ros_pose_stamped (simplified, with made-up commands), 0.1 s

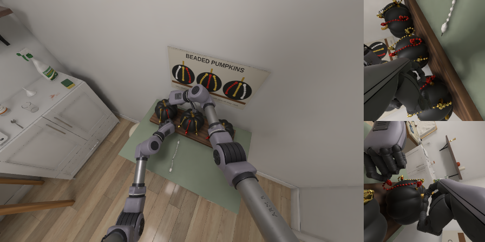R 705 50 985, 46 16 -87, -9 99 13, 11, tips 16 28 108, 22 65 109, 5 44 74, -11 40 66, -27 37 59. L 604 98 919, 89 24 -40, -23 97 8, 11, tips 15 -28 108, 22 -65 110, 5 -43 74, -11 -40 66, -27 -38 59. Base. Head 0 60. Camera 227 0 1592, 50 0 -87, 0 -100 0
right_pose: {position: {x: 0.7049, y: 0.0495, z: 0.9848}, orientation: {x: -0.028, y: 0.967, z: 0.076, w: 0.240}}
right_gripper: {position: 0.0111}
right_thumb: {thumb_x: 0.0157, thumb_y: 0.0280, thumb_z: 0.1080}
right_index: {index_x: 0.0225, index_y: 0.0647, index_z: 0.1095}
right_middle: {middle_x: 0.0050, middle_y: 0.0436, middle_z: 0.0741}
right_ring: {ring_x: -0.0113, ring_y: 0.0402, ring_z: 0.0661}
right_little: {little_x: -0.0270, little_y: 0.0374, little_z: 0.0593}
left_pose: {position: {x: 0.6041, y: 0.0979, z: 0.9192}, orientation: {x: -0.074, y: 0.832, z: 0.097, w: 0.541}}
left_gripper: {position: 0.0106}
left_thumb: {thumb_x: 0.0154, thumb_y: -0.0282, thumb_z: 0.1080}
left_index: {index_x: 0.0225, index_y: -0.0645, index_z: 0.1096}
left_middle: {middle_x: 0.0050, middle_y: -0.0431, middle_z: 0.0738}
left_ring: {ring_x: -0.0113, ring_y: -0.0401, ring_z: 0.0663}
left_little: {little_x: -0.0271, little_y: -0.0377, little_z: 0.0592}
base: {forward: 0.0000, left: 0.0000, turn_left: 0.000}
head: {pan: 0.002, tilt: 1.046}

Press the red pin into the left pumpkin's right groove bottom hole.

right_pose: {position: {x: 0.7083, y: 0.0498, z: 0.9825}, orientation: {x: -0.055, y: 0.961, z: 0.060, w: 0.264}}
right_gripper: {position: 0.0112}
right_thumb: {thumb_x: 0.0158, thumb_y: 0.0281, thumb_z: 0.1080}
right_index: {index_x: 0.0229, index_y: 0.0649, index_z: 0.1095}
right_middle: {middle_x: 0.0050, middle_y: 0.0431, middle_z: 0.0740}
right_ring: {ring_x: -0.0114, ring_y: 0.0403, ring_z: 0.0655}
right_little: {little_x: -0.0273, little_y: 0.0375, little_z: 0.0591}
left_pose: {position: {x: 0.6037, y: 0.0978, z: 0.9190}, orientation: {x: -0.076, y: 0.834, z: 0.094, w: 0.538}}
left_gripper: {position: 0.0107}
left_thumb: {thumb_x: 0.0154, thumb_y: -0.0277, thumb_z: 0.1083}
left_index: {index_x: 0.0225, index_y: -0.0645, index_z: 0.1094}
left_middle: {middle_x: 0.0050, middle_y: -0.0432, middle_z: 0.0737}
left_ring: {ring_x: -0.0115, ring_y: -0.0400, ring_z: 0.0655}
left_little: {little_x: -0.0274, little_y: -0.0379, little_z: 0.0588}
base: {forward: -0.0003, left: -0.0001, turn_left: 0.000}
